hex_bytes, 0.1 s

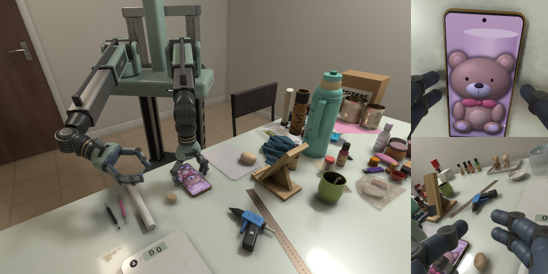R -190 392 490, 92 26 -29, -37 33 -87, 26, tips 0 -22 145, 12 21 147, -12 21 147. L -69 525 619, 1 100 1, -82 1 -57, 92, tips 0 56 145, 12 -54 147, -12 -52 147. Camera 546, -1 51 86, 100 3 0

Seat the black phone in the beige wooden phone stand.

800800800800800800CA08008008008008008008008008007F67FE81F80080080053D8007EB80080080E800800812800
